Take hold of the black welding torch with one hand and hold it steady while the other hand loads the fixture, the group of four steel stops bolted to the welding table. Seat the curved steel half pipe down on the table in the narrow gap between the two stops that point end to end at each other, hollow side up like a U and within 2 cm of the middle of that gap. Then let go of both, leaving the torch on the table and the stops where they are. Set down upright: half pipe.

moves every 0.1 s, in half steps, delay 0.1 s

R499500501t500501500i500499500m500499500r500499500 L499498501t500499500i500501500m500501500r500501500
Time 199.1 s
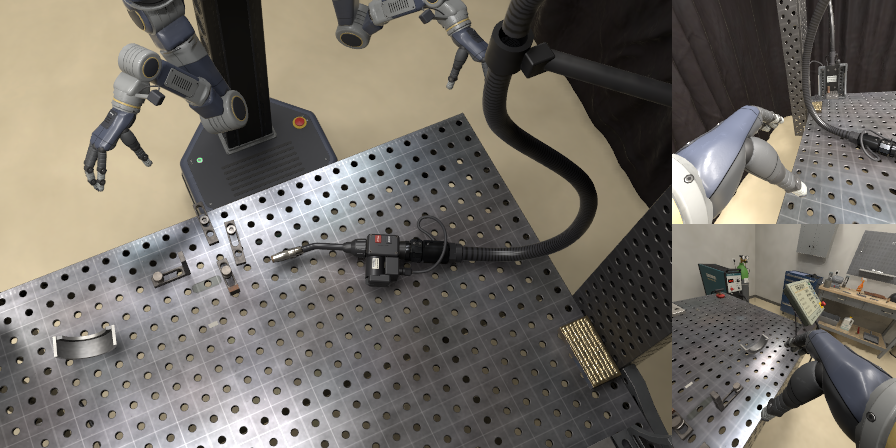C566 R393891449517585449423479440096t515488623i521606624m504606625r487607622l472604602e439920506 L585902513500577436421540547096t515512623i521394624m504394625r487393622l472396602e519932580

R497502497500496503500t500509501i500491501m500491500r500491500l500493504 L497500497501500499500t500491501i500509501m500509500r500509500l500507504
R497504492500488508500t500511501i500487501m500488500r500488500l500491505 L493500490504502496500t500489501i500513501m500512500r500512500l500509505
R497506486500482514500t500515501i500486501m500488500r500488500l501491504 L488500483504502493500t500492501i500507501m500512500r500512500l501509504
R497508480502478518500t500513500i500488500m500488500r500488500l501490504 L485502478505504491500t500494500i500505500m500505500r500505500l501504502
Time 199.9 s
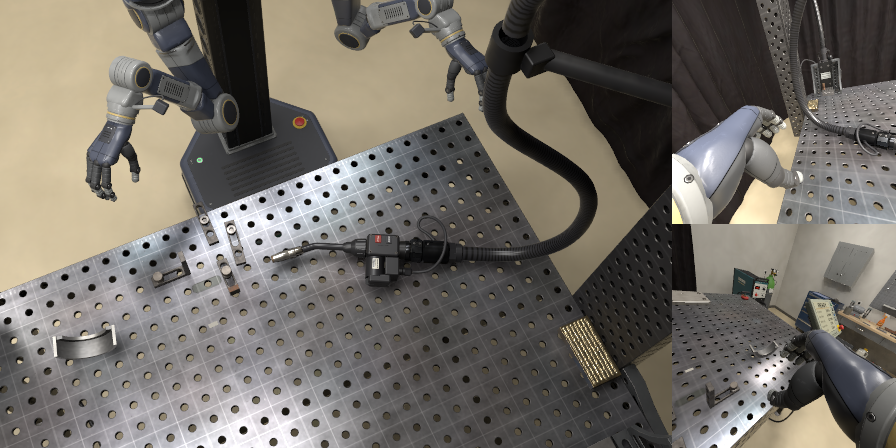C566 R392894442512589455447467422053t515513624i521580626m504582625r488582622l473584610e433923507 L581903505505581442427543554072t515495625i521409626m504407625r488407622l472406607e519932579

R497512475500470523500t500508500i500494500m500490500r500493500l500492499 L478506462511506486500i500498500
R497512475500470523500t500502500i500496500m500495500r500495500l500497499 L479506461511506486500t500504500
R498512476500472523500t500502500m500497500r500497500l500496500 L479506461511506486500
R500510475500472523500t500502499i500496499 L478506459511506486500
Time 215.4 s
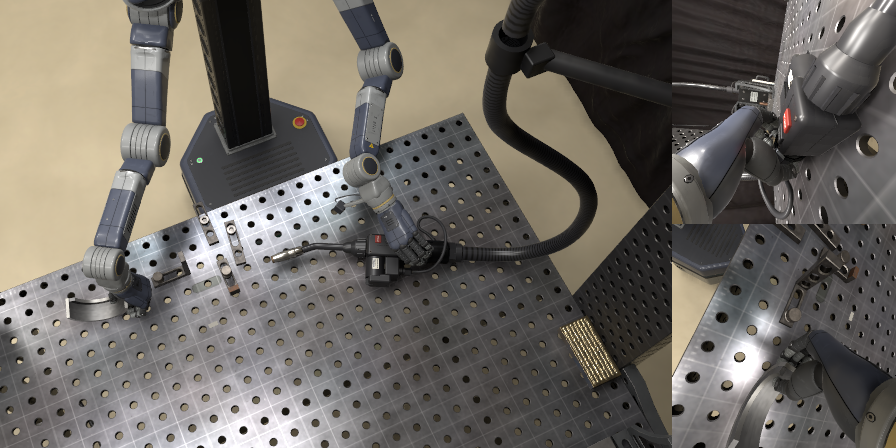C566 R385949398449584485583553517015t515532625i521563625m504561626r487563622l473565610e401898472 L555948431566574489490523597050t515485624i521420625m504420626r486426621l472426610e533915540

Rt500505500i500495500m500494500r500495500l500494500
Rt500505500i500495500m500497500r500495500l500494500
Rt500505500i500495500m500499499r500494500l500495500
R500496506499502501500t500500499i500494500m500500499r500499500l500494500
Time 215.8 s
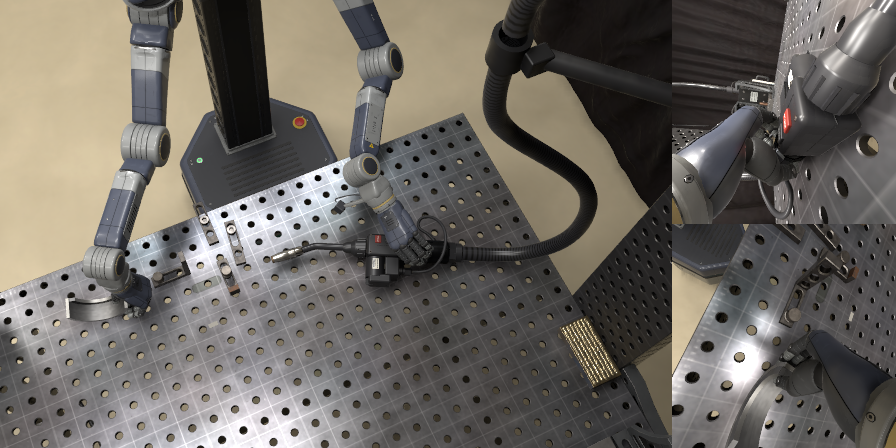C566 R385949398449584485583553517006t515537625i521557626m504557627r487558622l472558610e401898472 L555948431566574489490523597050t515485624i521420625m504420626r486426621l472426610e533915540

Rt501513495i499493497m500494497r501497499l500495500
Rt504526488i499488494m501490496r501495498
R500498503t505536482i498484491m501488495r501494498
Rt506534483
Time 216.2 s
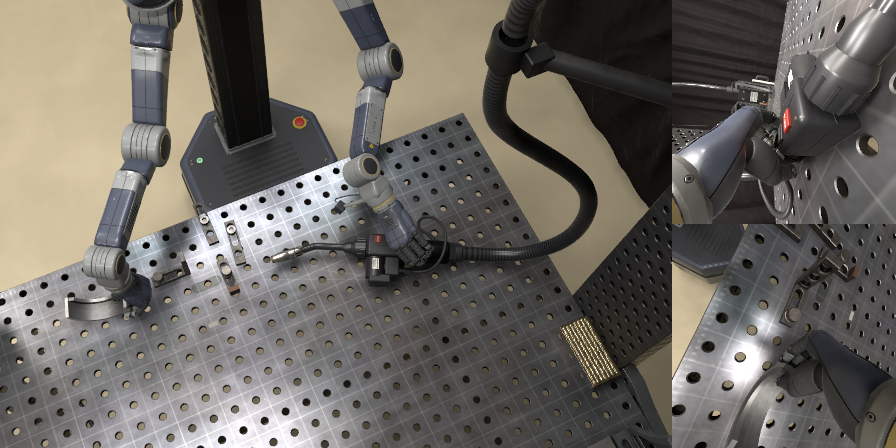C566 R385949398448584485583554516002t514539624i521555625m504556625r488556622l472553610e401899472 L555948431566574489490523597050t515485624i521420625m504420626r486426621l472426610e533915540

Ri499483492
Rt505531484
Ri500482492
R501496504499500499500r500494497
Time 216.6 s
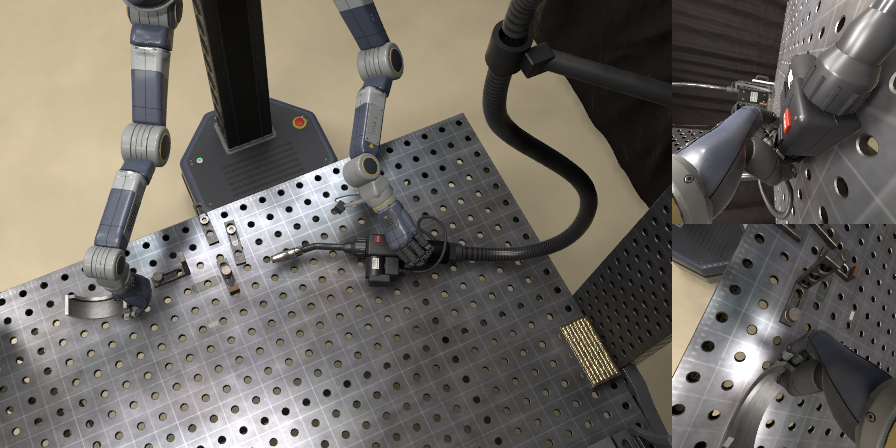C566 R385949398448584485583554516001t516540624i524556625m505556626r488556622l472552609e401899472 L555948431566574489490523597050t515485624i521420625m504420626r486426621l472426610e533915540

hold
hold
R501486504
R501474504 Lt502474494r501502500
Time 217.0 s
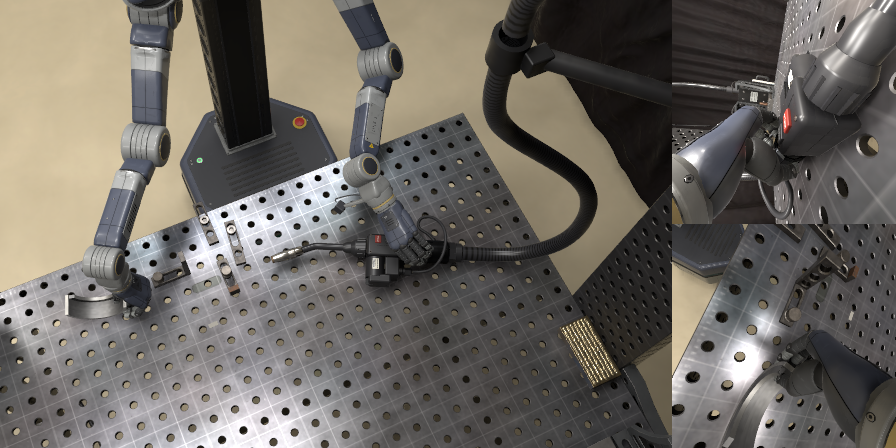C566 R385949398449584485583554516001t516540624i524555625m505555626r487555622l472552609e401899472 L555948431566574489490523597050t515485624i521420625m504420626r486426621l472426610e533915540

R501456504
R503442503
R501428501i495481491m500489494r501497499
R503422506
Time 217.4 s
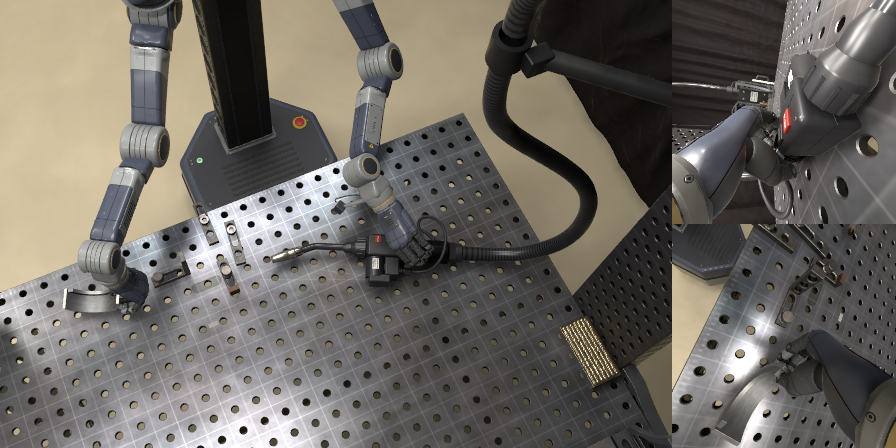C566 R385940398449585484583553516001t517540624i525557626m505555626r487552620l472552609e401897471 L555948431566574489490523597050t515485624i521420625m504420626r487426621l472426610e533915540

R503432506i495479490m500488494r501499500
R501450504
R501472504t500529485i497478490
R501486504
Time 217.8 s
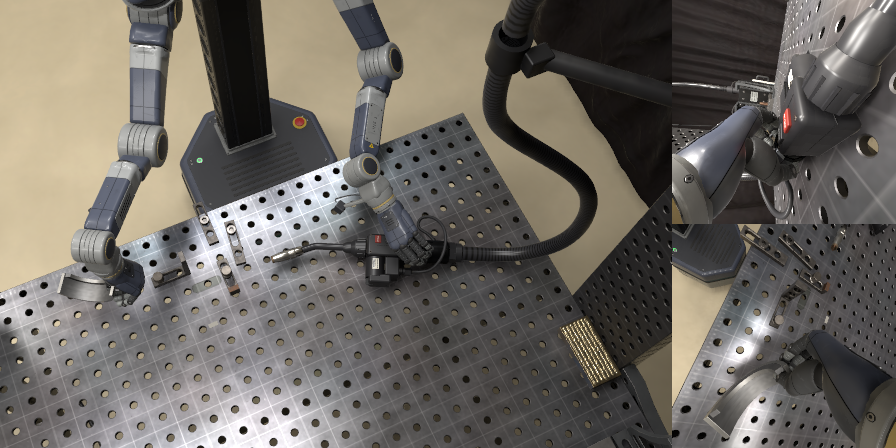C566 R385928398449585484583553516000t518542623i521558626m503554625r488551620l472552609e400894469 L555948431566574489490523597050t515485624i521420625m504420626r487426621l472426610e533915540

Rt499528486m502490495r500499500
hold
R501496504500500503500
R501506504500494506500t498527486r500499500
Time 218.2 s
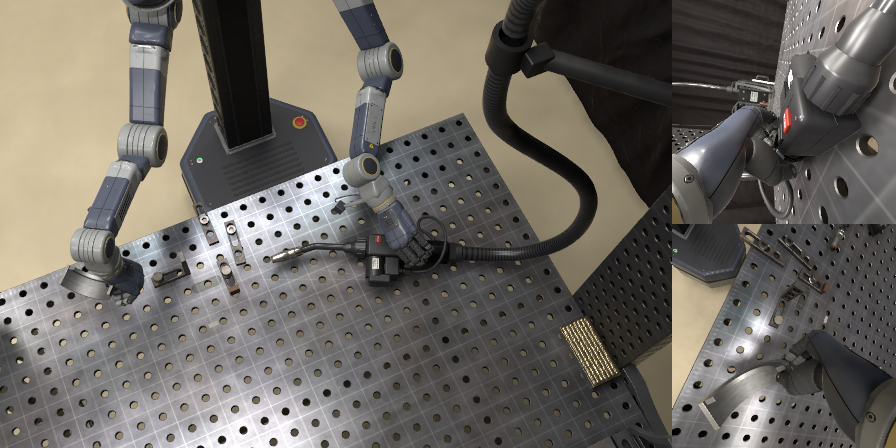C566 R385928398449585484583553516000t518542623i517559626m504554625r488551620l472552609e400893469 L555948431566574489490523597050t515485624i521420625m504420626r487426621l472426610e533915540

R501518504499486507500
R501526504499482507500t497527486i502476489
R501528504500480508500
R501528504499478510500t496526486r500499500
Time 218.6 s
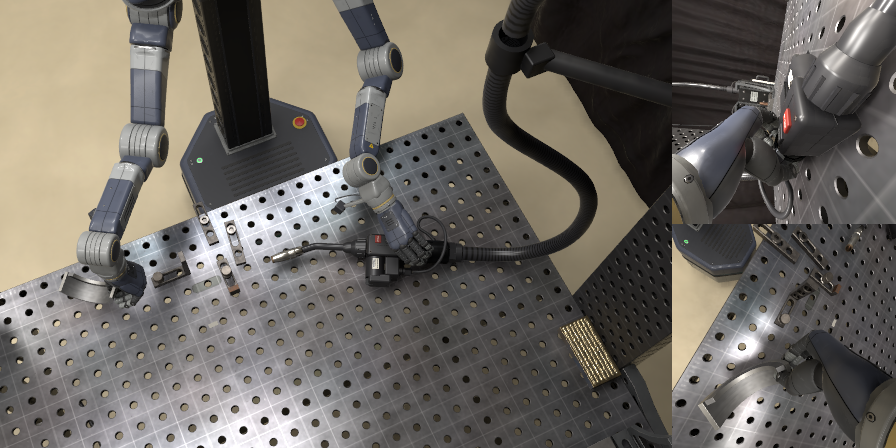C566 R385933397448583479579556524000t519542623i519559626m505554625r488550620l472552609e400895470 L555948431566574489490523597050t515485624i521420625m504420626r487426621l472426610e533915540

R501528504497478509500
R500530503497478509500
R500528503497480509500t495527487i498477490m500489494r500498499
R501524504499484510500
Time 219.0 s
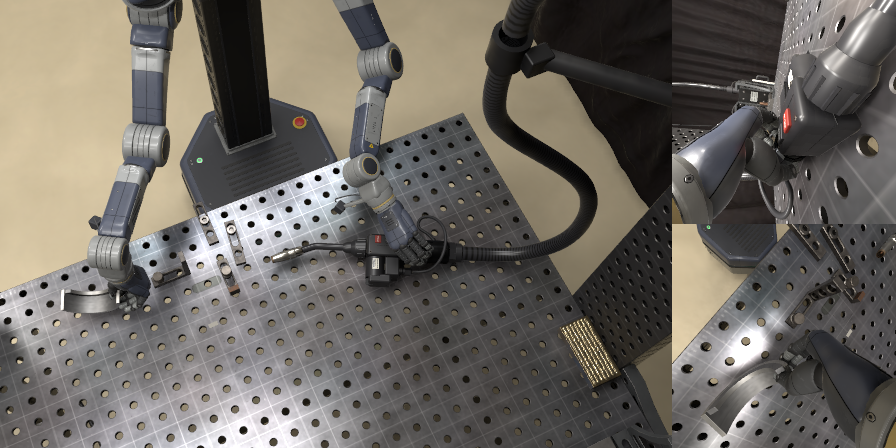C566 R384941397448579469571561536000t518542623i521558626m505555626r488550620l472552609e401900473 L555948431566574489490523597050t515485624i521420625m504420626r487426621l472426610e533915540

R503518506497488511500
R506514506496494513500t494528486i497479490
R506508506496498513500
R507506504497500511500
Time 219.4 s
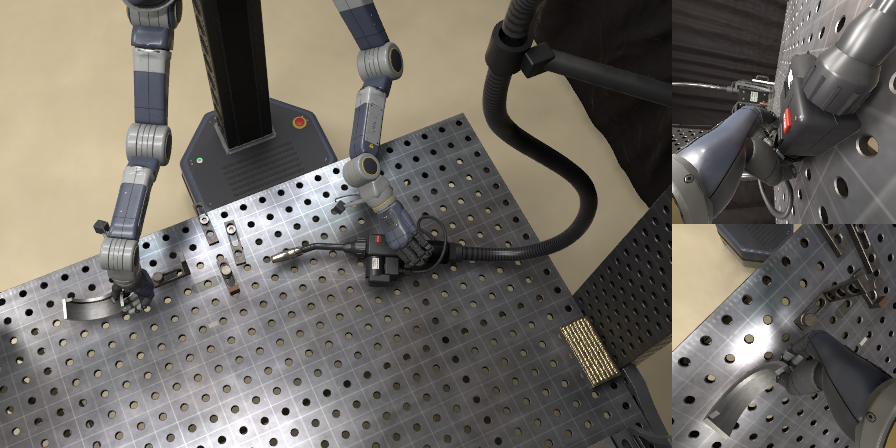C566 R385945397445575464563566540000t516541623i518558626m504554625r488549620l472552609e401904475 L555948431566574489490523597050t515485624i521420625m504420626r487426621l472426610e533915540

R507506504497500511500t497526487i504476489
R506506506497500511500
R504508504497500509500t497520491i503479492m501491496
R503504506499500507500t498507498i499493498m500497499r500499500
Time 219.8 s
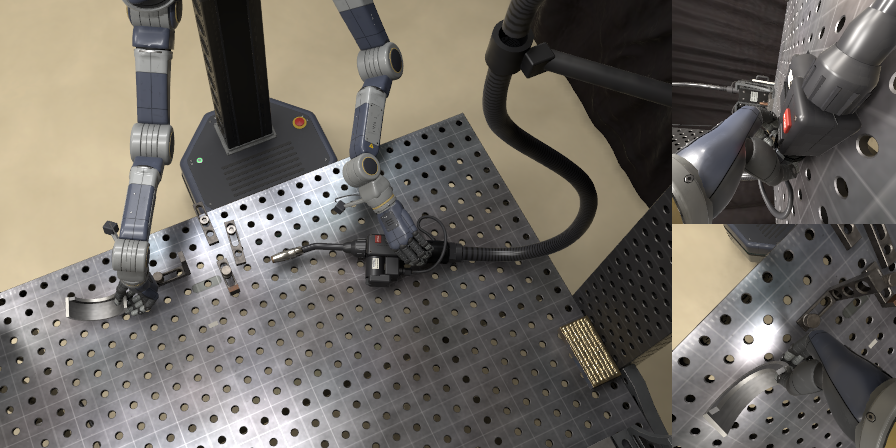C566 R385948397440570463559571539000t516541623i520559626m504555625r488549620l472552609e403905477 L555948431566574489490523597050t515485624i521420625m504420626r487426621l472426610e533915540

Rt499500500i497501500m499500500r500500499l500501500
R501494504t500498500i498503500m499502500r500501500l500503500
Rt500498499i498504499m500503499r500503500l500504500
Rt500497499i499504499m500504499r500504500l500505500
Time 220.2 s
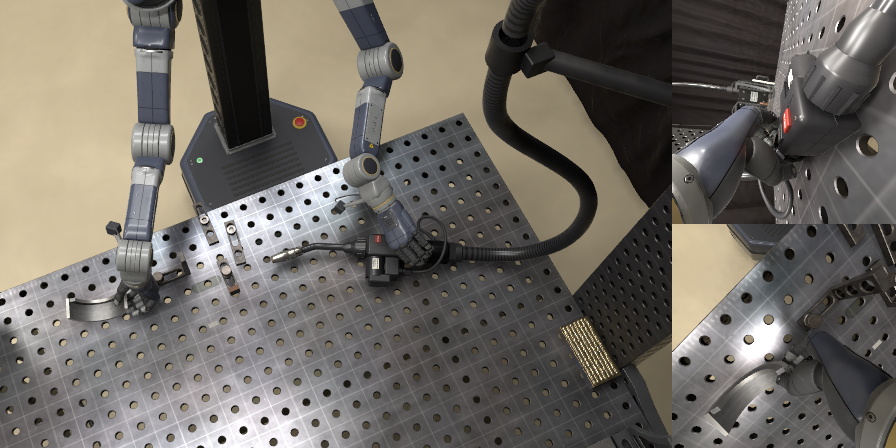C566 R385948397438569462557572539005t516539624i517561626m503557626r488550620l472554609e403906477 L555948431566574489490523597050t515484624i521420625m504420626r487426621l472426610e533915540

Rt500487500i500511499m501512499r500517501l500516500
Rt500486501i501509500m500512500l500513500
Ri503506500r500511501
Rt500494500i502501500r500507500l500506500
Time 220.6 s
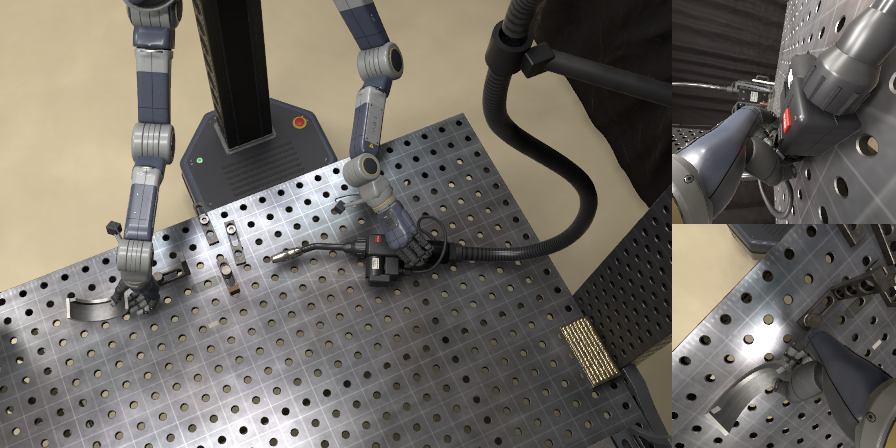C566 R385948397438569462557573539028t515527624i517571625m504569625r488566621l472568610e403906477 L555948431566574489490523597050t515484624i521420625m504420626r487426621l472426610e533915540

Ri503499500m500501500l500504500
hold
R501498504499502499500
R500498503500506494500i501500500
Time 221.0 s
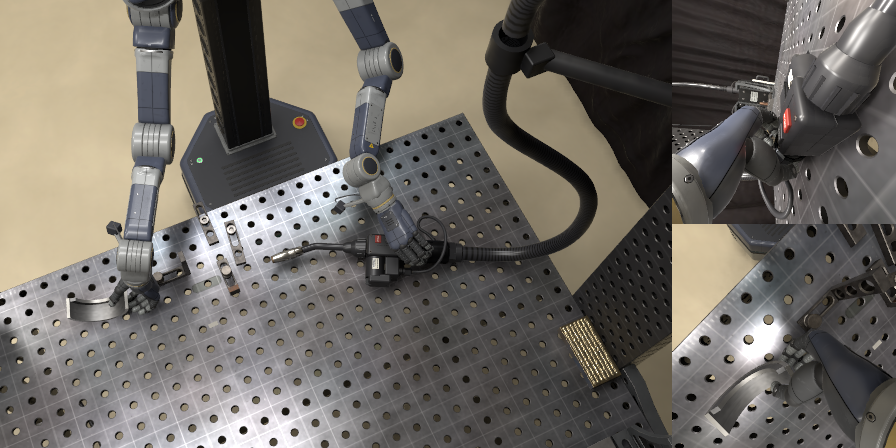C566 R385948397438569463557572539032t515524624i520570625m504571625r488571621l472572610e403906477 L555948431566574489490523597050t515484624i521420625m504420626r487426621l472426610e533915540

R499496504501510493500
R497494503501514490500
R497496503501516487500
R497496503501516487500
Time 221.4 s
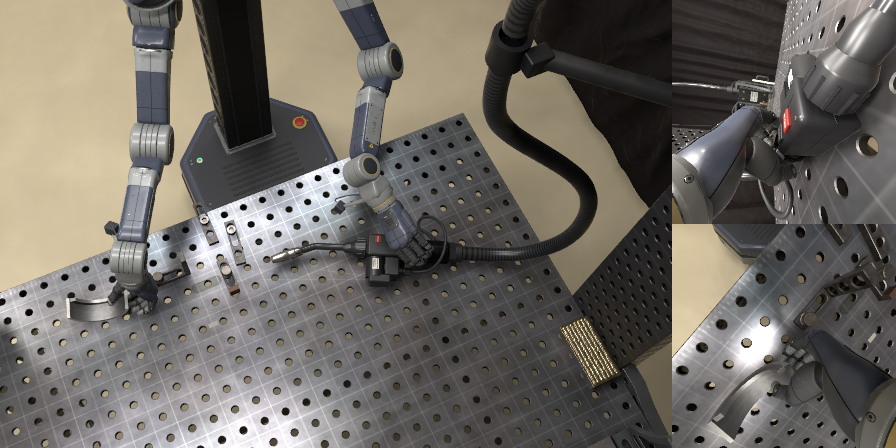C566 R385948397440573468565568534032t515523624i521570625m504571625r488571621l472573610e403904476 L555948431566574489490523597050t515484624i521420625m504420626r487426621l472426610e533915540

R497496503501516487500
R496494504500518489500
R497494503500518489500
R497496503503516489500
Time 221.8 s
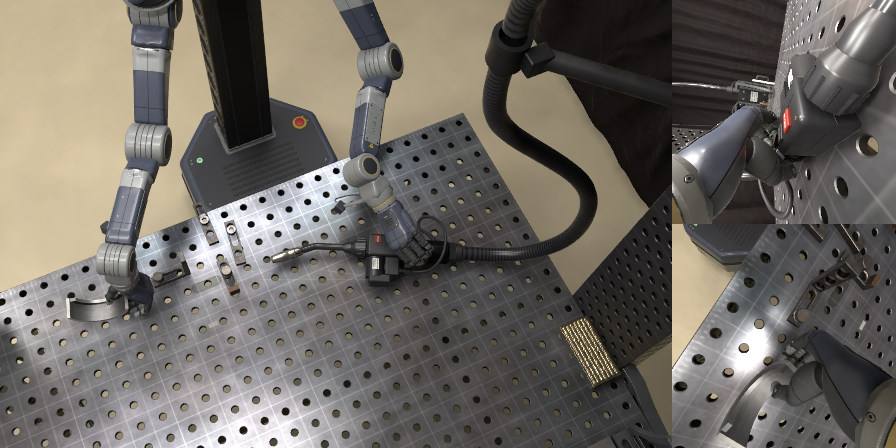C566 R384948397443579476575561525032t515523624i521570625m504571625r488571621l472573610e401902474 L555948431566574489490523597050t515484624i521420625m504420626r487426621l472426610e533915540

R497496503503516489500
R497496503501514490500
R499496504500510492500
hold
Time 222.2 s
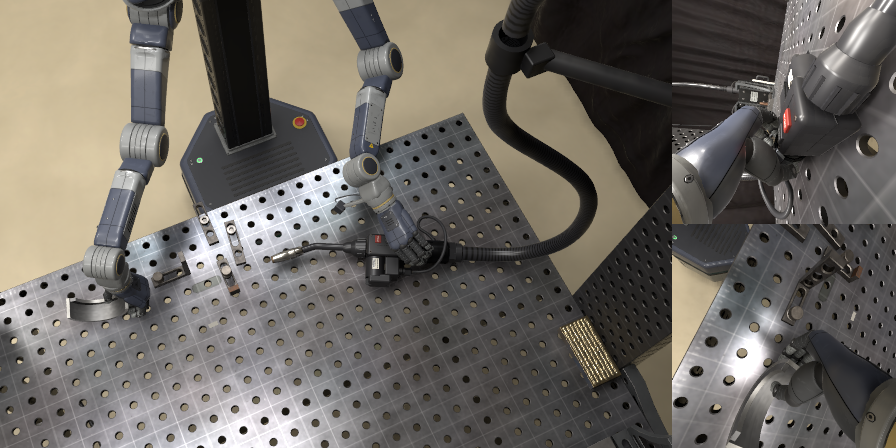C566 R384948397447584484582555518032t515523624i521570625m504571625r488571621l472573610e400898472 L555948431566574489490523597050t515484624i521420625m504420626r487426621l472426610e533915540

hold
R500498503500500500500
hold
hold
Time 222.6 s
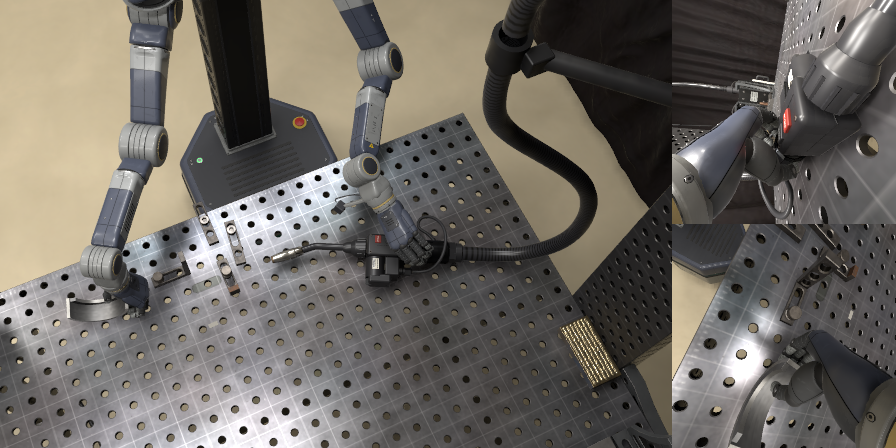C566 R384948397449584485583554517032t515523624i521570625m504571625r488571621l472573610e400898472 L555948431566574489490523597050t515484624i521420625m504420626r487426621l472426610e533915540

hold
R507500504500502500500
R513502504t500502501i500496500m500496500r500497500l500496500
R511502503t500503501m500495500r500496500l500495500
Rt500504500i500496500m500495500l500495500
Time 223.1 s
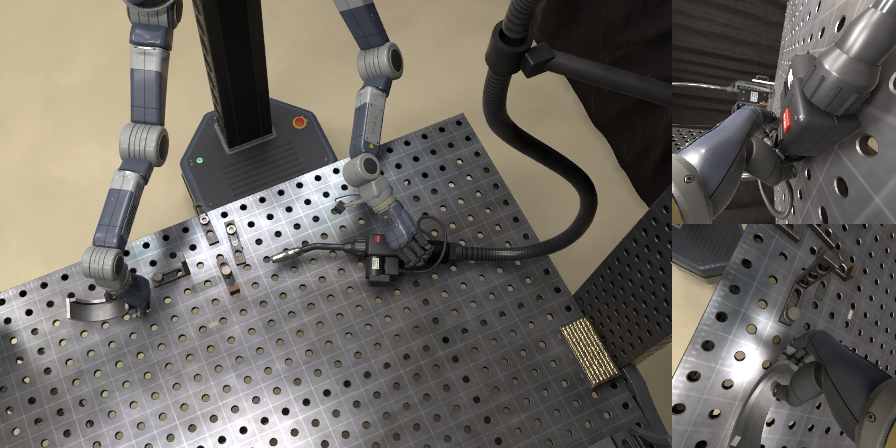C566 R385949397449584485583553516031t515524624i521570625m504570625r488570621l472572610e400898472 L555948431566574489490523597050t515484624i521420625m504420626r487426621l472426610e533915540

Rt499505500i500495500m500495500r500496500l500494500
Rt499505500m500495500r500496500l500494500
Ri500495500m500495500l500494500
Rt500505500i500495500m500495500r500496500l501494500
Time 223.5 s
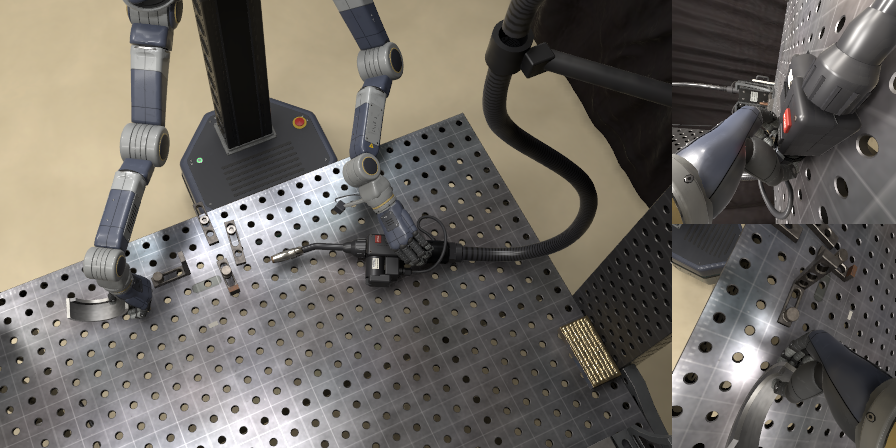C566 R385949397448584485583553516020t515529624i521564625m504563625r488565621l472564610e400898472 L555948431566574489490523597050t515484624i521420625m504420626r487426621l472426610e533915540

Rt500505500i500495500m500495500r500496500l501494500
Rt500505500i500495500m500495500l500494500
Rt500505500i500495500m500494500r500496500l500494500
Rt500505500i500495500m500500499r500496500
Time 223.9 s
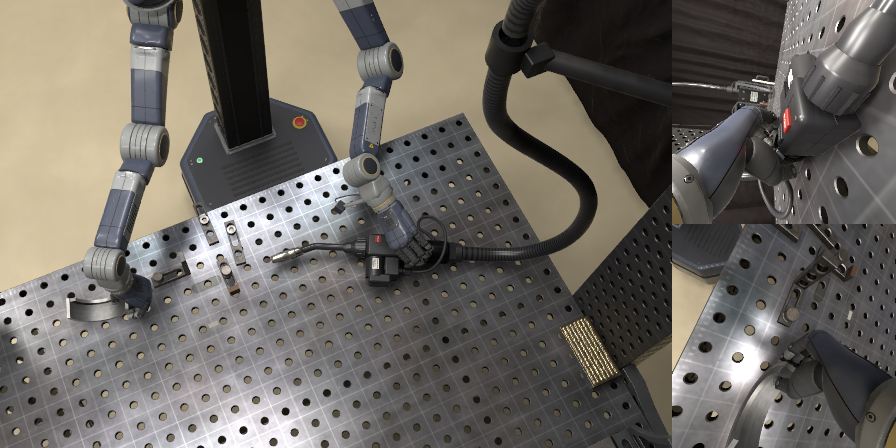C566 R385949397449584485583553516009t515534625i521558625m504558626r488560621l473557610e400898472 L555948431566574489490523597050t515484624i521420625m504420626r487426621l472426610e533915540

Rt500505500i500494500
Rt501506498i500496499m500496499r500493500l500498499
Rt502518492i499489495m501491497r500498499
Rt504530485i499482491m501488496r500496498
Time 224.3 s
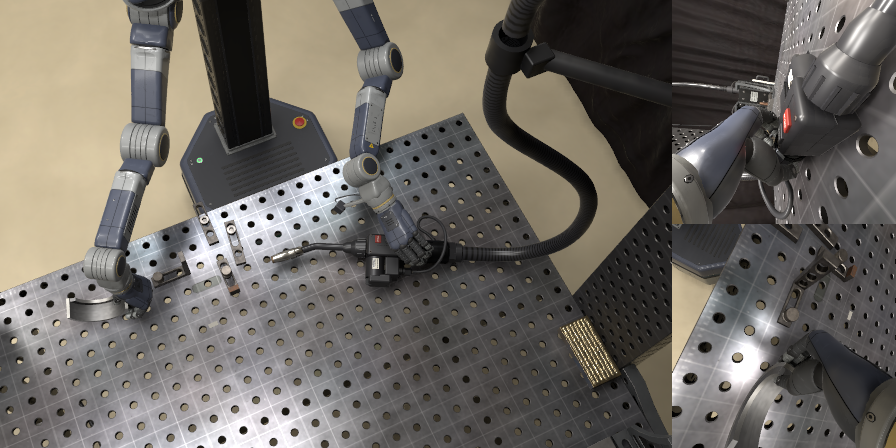C566 R385949397449584485583553516005t514537625i521556627m504558625r488557622l472553609e400898472 L555948431566574489490523597050t515484624i521420625m504420626r487426621l472426610e533915540

Rt505534482i499481491m501490495r501495498
Rt505533483r501496499l500499500
Lt503474494m500511497r502503499
Ri504481491m501490495r500496498
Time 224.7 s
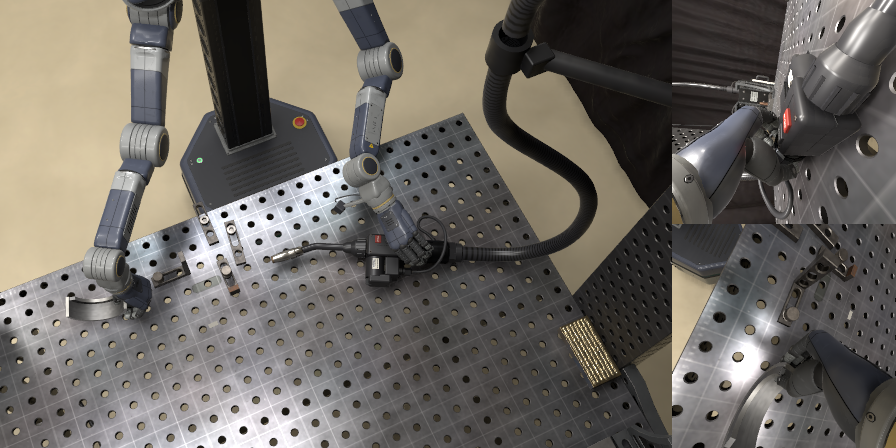C566 R385949397448584485583554516001t514539624i516555625m504555625r488555621l472552609e400898472 L555948431566574489490523597050t515484624i521420625m504420626r487426621l472426610e533915540

hold
L500500506
R501494504 Lt503473494i499517497r500502500
R501486504
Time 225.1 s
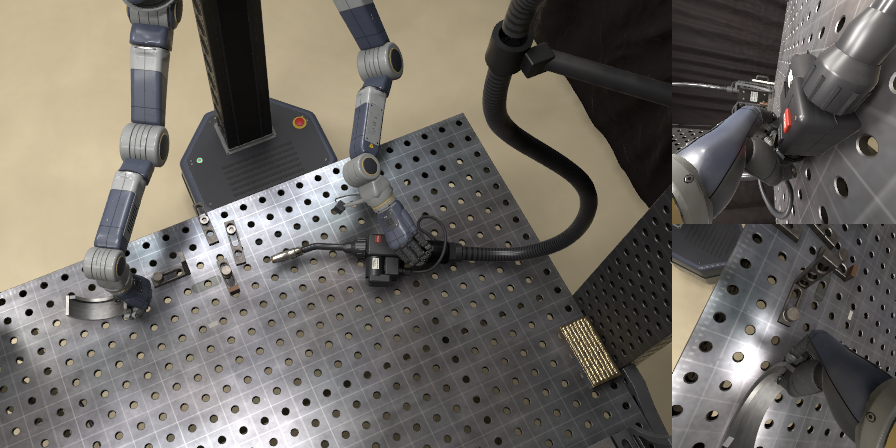C566 R385949397448584485583554516001t514539624i516555625m505555625r487555621l472551609e400898472 L555948431566574489490523597050t515484624i521420625m504420625r488426621l472426610e533915540

R501474504
R501458504
R501442504t504531484i503480491m500490495r500499500
R500428503
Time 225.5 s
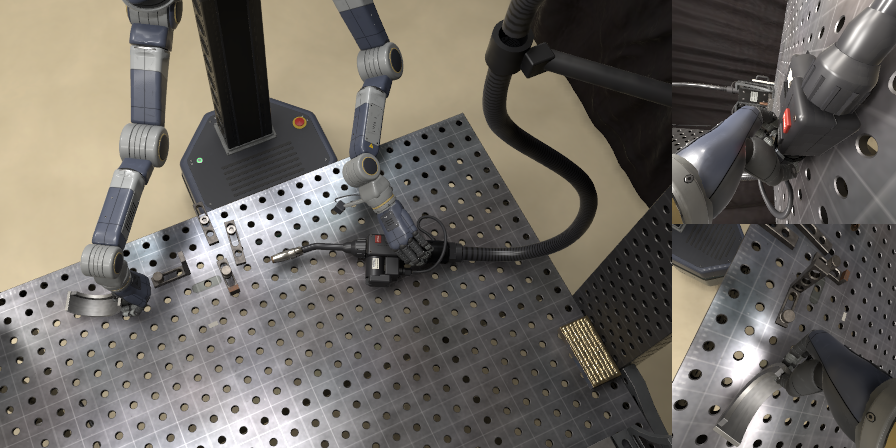C566 R385943397449585485583553516000t516540623i516556625m505555625r488552620l472551609e400897471 L555948431566574489490523597050t515484624i521420625m504420625r488426621l472426610e533915540

R501420504t501529485i502477490r500499500
R501432504t499530485i499479490
R503450503
R501472504
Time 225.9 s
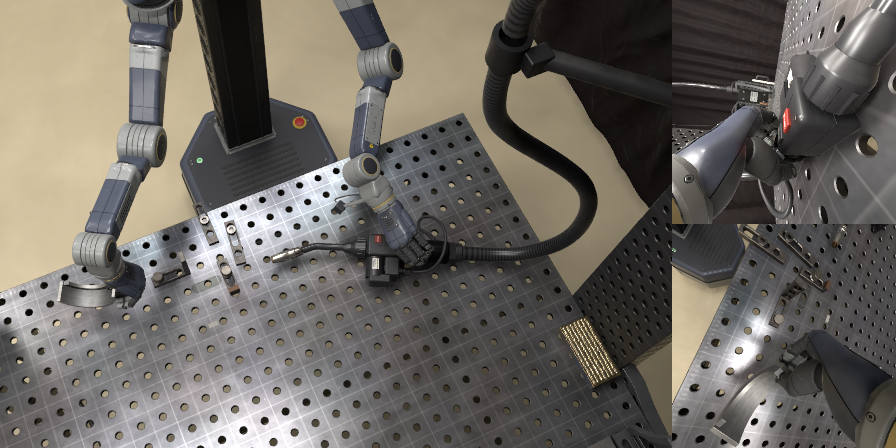C566 R385929397449585485583553516000t518540624i521556626m505554625r488552620l472551609e400893469 L555948431566574489490523597050t515484624i521420625m504420625r488425621l472426610e533915540

hold
Rt498529485i500478490
hold
R506492506
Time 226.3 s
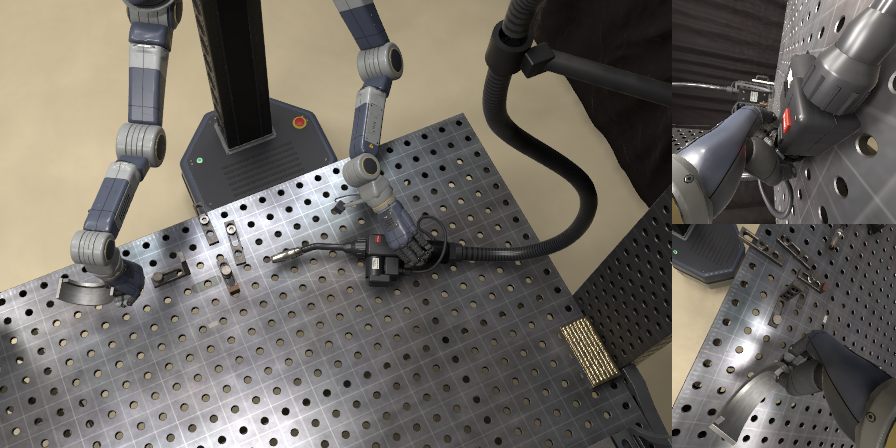C566 R385928397449585485583553516000t518540624i519557626m505554625r488552620l472551609e400892468 L555948431566574489490523597050t515484624i521420625m504420625r488425621l472426610e533915540

R517484514500498503500e518504501
R534474525500494503500t497529485
R553462537500490500500
R564454543500488500500e538516509
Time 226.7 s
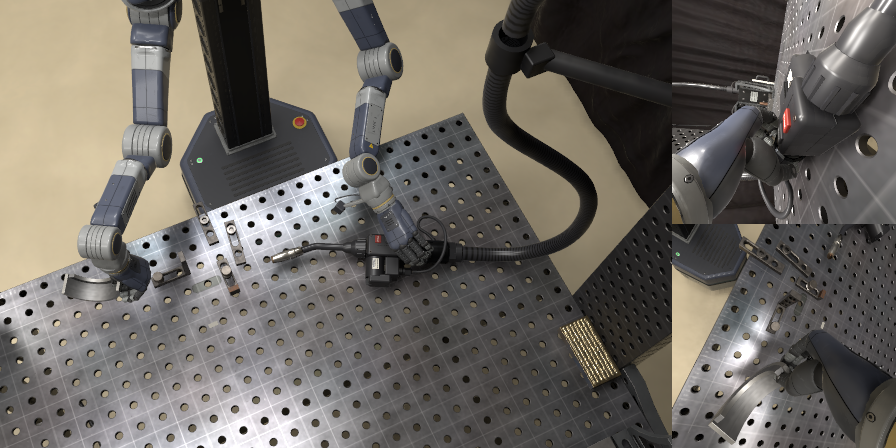C566 R390924400450585484583553519000t517541623i518557626m504554625r488551620l472551609e403894469 L555948431566574489490523597050t515484624i521420625m504420625r488425621l472426610e533915540

R554460536500490500500i501477489m500490495e572502506
R539474526500494500500e606482502
R533484523501494501500t496528485e612470505
R533486526503494503500i498479491r501498500e589470508
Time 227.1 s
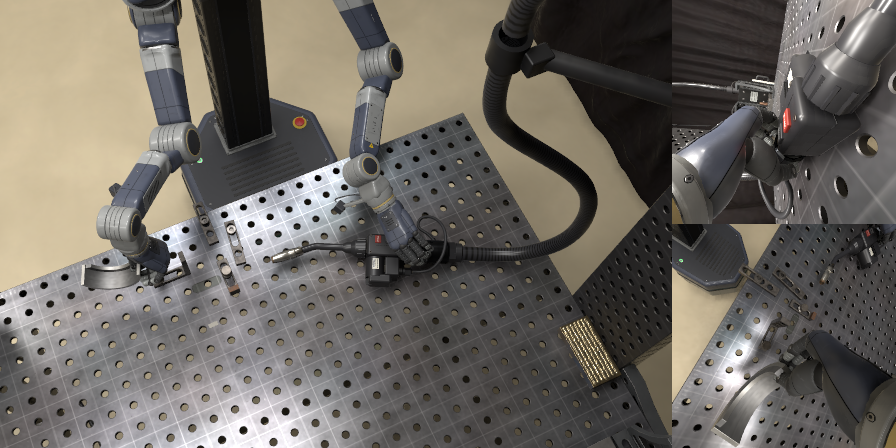C566 R400918406453586480582551524000t517540624i522556626m504554625r488552620l472551609e418895471 L555948431566574489490523597050t515484624i521420625m504420625r488425621l472426610e533915540

R532484525503494503500e568474510
R543482530501492501500t496529485i497481492e575472517
R567482545500488500500i495483492r500496498e595468531
R585482556503484500500i494485493e603468546
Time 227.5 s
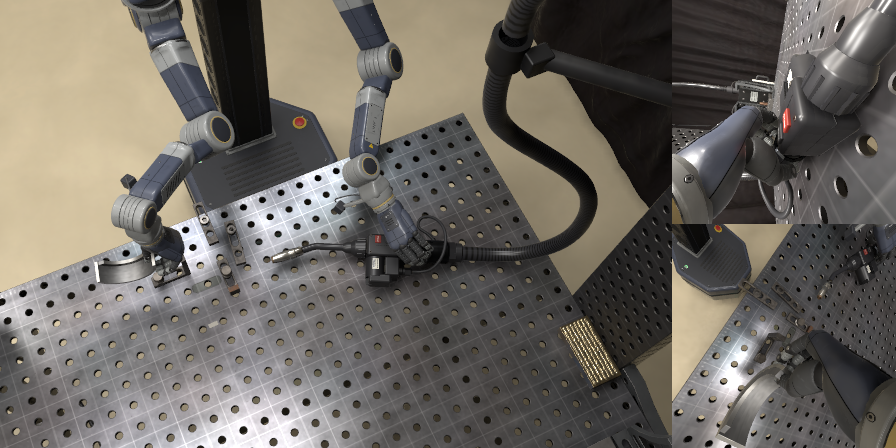C566 R409916412454586478581550529001t515539624i526555626m503554625r488553621l472551609e435890473 L555948431566574489490523597050t515484624i521420625m504420625r488426621l472426610e533915540

R590486559503484500500e593472553
R590488559501484499500t499529485i496481491e580478558
R587488559501484499500t499529486i498478490e570478559
R586490558503482500500e563478561
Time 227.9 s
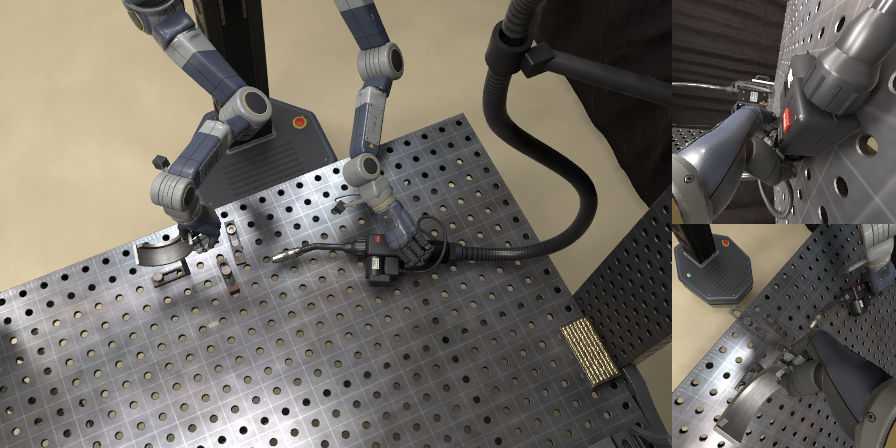C566 R428914424459588474578548540001t514540623i520557626m503554625r488552620l472551609e456885485 L555948431566574489490523597050t515484624i521420625m504420625r488425621l472426610e533915540

R586490558503482500500e558474561
R583498555501486499500t500529486i497480491e555466564
R576512551500488497500e552458570
R555532539499490496500i495482492e538462556
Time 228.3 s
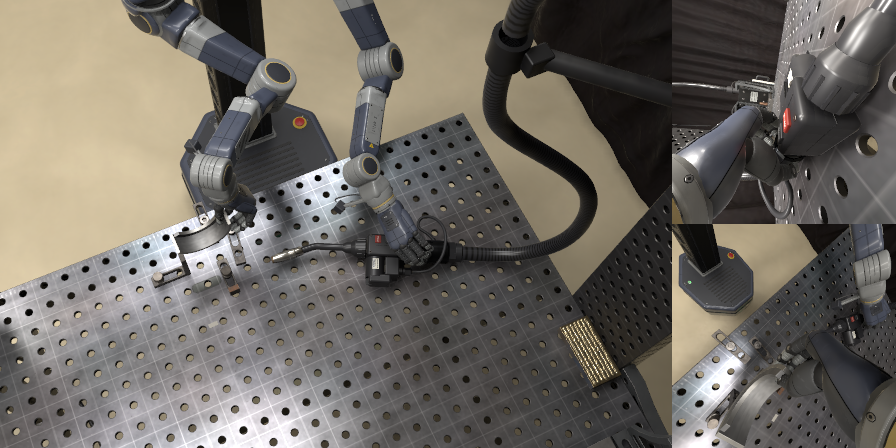C566 R447915435464589471574546550001t514539624i527555626m503554625r487553621l472551609e469879499 L555948431566574489490523597050t515484624i521420625m504420625r488425621l472426610e533915540

R526552519497498494500t501531485i491486494e519480532
R501564504497502494500e503506511
R489562497496504496500t503529486i498479490e494524500
R486550495e491526495
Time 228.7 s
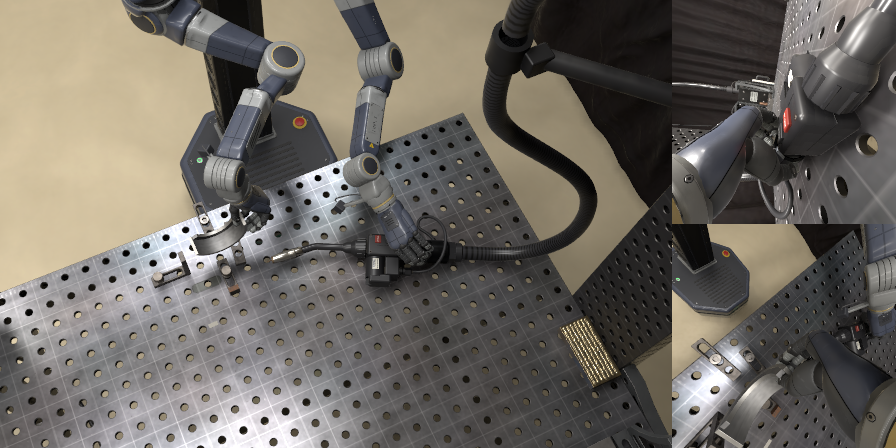C566 R452927438469590469575543551001t513540624i522557626m503555625r487552620l472551609e474875508 L555948431566574489490523597050t515484624i521420625m504420625r488426621l472426610e532915540

R487540496496502499500e491522495
R490532496e491520495
R490526496497502500500e493514493
R493518499e496508496
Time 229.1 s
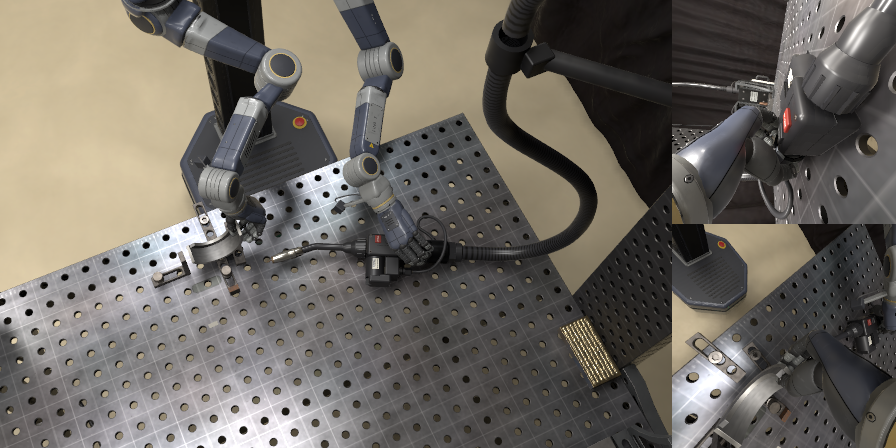C566 R449937436470590468576543549001t513539624i519557626m503554625r488552620l472551609e473880507 L555948431566574489490523597050t515484624i521420625m504420625r488425621l472426610e533915540

hold
R500496503496500501500
hold
R499494504499500501500
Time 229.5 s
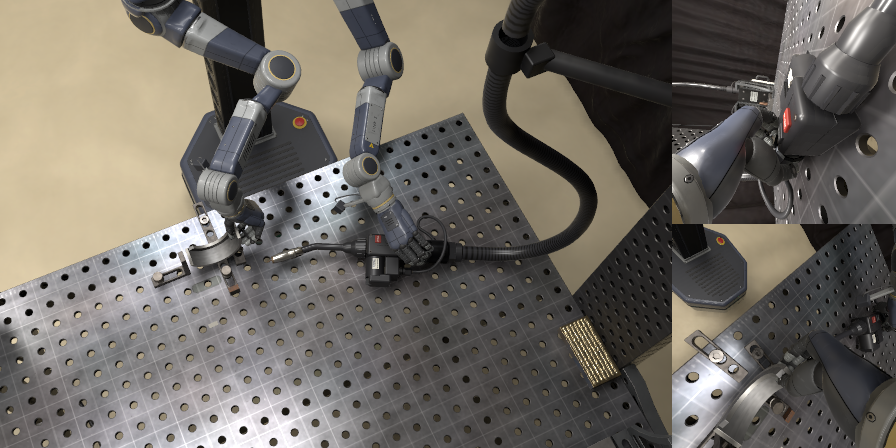C566 R449939436470590467576543548001t513539624i519557626m503554625r488552620l472551609e472881507 L555948431566574489490523597050t515484624i521420625m504420625r488425621l472426610e533915540

Rt504529486i500478490r501496498
hold
R500496503
Ri497480491
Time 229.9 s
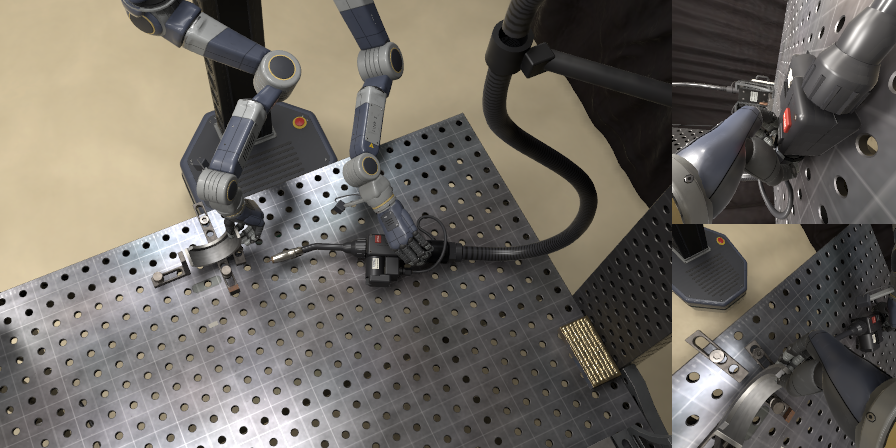C566 R448939436470590468576543548001t514539624i523556626m503554625r488552620l472551609e472881507 L555948431566574489490523597050t515484624i521420625m504420625r488426621l472426610e533915540

R499496501
R499496501
hold
R500496503
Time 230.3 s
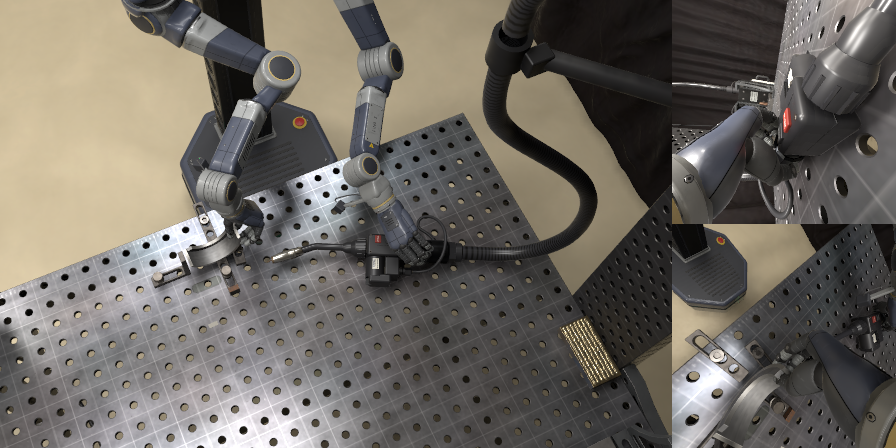C566 R448939436470590468576543548001t516539624i528555626m503554625r488552620l472551609e472882507 L555948431566574489490523597050t515484624i521420625m504420625r488426621l472426610e533915540

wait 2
R500498503497506500500
R500500503494512497500
R501502504493514496500
R503502503493512496500i492480490
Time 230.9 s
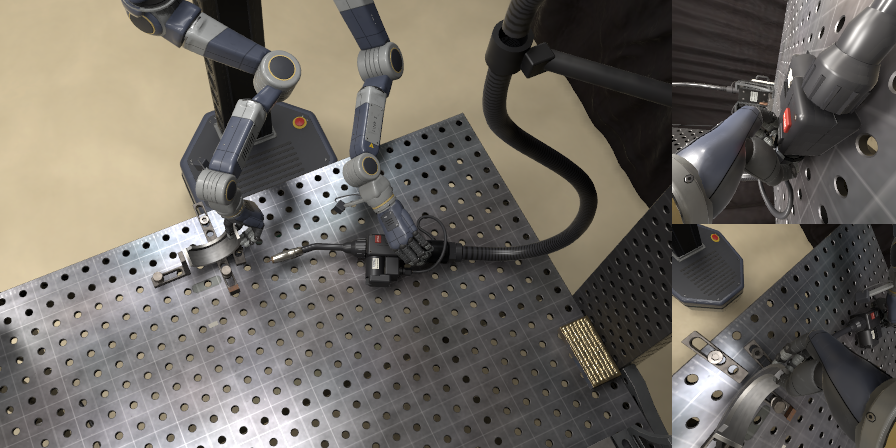C566 R448940436470590468579543544001t516539624i528555626m503554625r488552620l472551609e472882507 L555948431566574489490523597050t515484624i521420625m504420625r488426621l472426610e533915540

R500502503
R500502503
R500500503t501529486i497477489
R499498504
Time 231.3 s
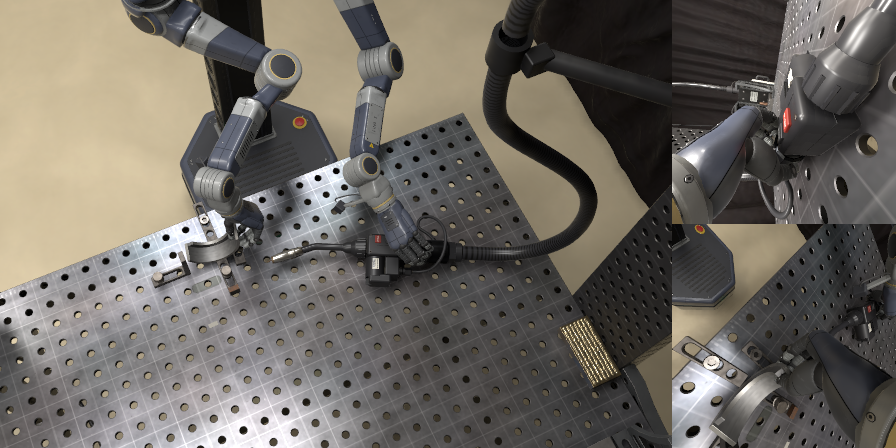C566 R449941436470589467582542538001t516539624i521557626m503554625r488550619l472551609e472882508 L555948431566574489490523597050t515484624i521420625m504420625r488426621l472426610e533915540

R497498509
R497496509500500503500
R497496509
R497496509503500503500
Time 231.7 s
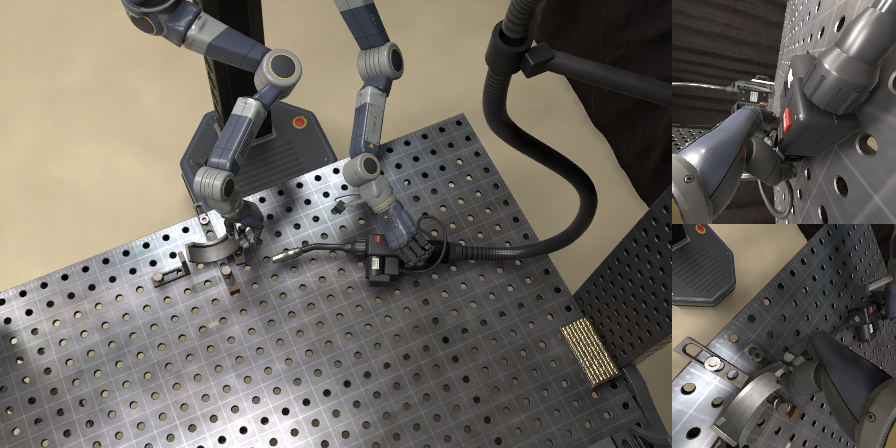C566 R448942436470589467582542538001t515539624i520557626m503554625r488550619l472551609e472883509 L555948431566574489490523597050t515484624i521420625m504420625r488426621l472426610e533915540

R497496509503496503500
R496494507503494503500
R495496509503492503500
R496496507503494503500
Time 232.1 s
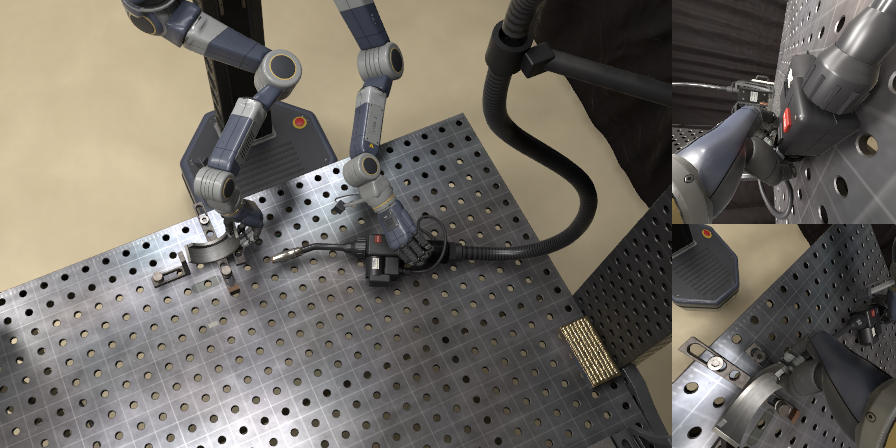C566 R448942437470590468581542542001t515539624i520556626m503554625r488550619l472551609e472883509 L555948431566574489490523597050t515484624i521420625m504420625r488426621l472426610e533915540

R499496504503500503500
R503496500503504503500
R503496497501508501500t501528487m501490495r500498499
R503496497501508501500e498490487
